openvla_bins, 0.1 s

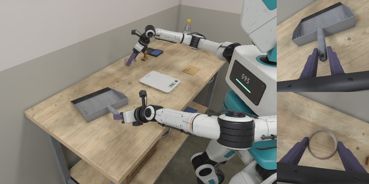R -53 -213 1400, -48 60 65, 36 -54 76, 83. L -93 116 970, -60 14 79, 78 -11 61, 26. Camera 703, 1 -82 -58

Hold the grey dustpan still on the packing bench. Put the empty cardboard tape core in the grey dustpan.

127 126 123 128 128 128 163 128 128 128 128 128 128 0
